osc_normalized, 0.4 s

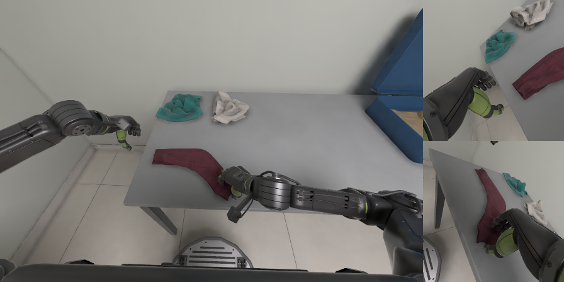R 324 -53 796, 5 6 -100, 80 60 8, 44, tips 15 17 125, 21 76 126, 4 76 125, -13 77 122, -27 79 110. L 459 302 899, 0 0 -100, -100 9 0, 51, tips 15 -14 124, 21 -80 125, 4 -80 125, -13 -80 122, -28 -83 110. Base. Head 1 50. Camera 98 3 1332, 64 2 -77, 3 -100 0

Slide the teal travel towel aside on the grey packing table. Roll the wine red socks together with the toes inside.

[0.005, 0.006, -0.075, 0.000, 0.000, 0.000, 0.09, 0.000, 0.000, 0.000, 0.000, 0.000, 0.000, 0.000, 0.000, 0.000, 0.000, 0.000, 0.000, 0.000, 0.000, 0.000, 0.000, 0.000, 0.000, 0.000, 0.000, 0.000, -0.08, 0.000, 0.000, 0.000, 0.000, 0.000, 0.000, 0.000, 0.000, 0.000, 0.000, 0.000, 0.000, 0.000, 0.000, 0.000, 0.000, 0.000, 0.000, 0.000, 0.000]
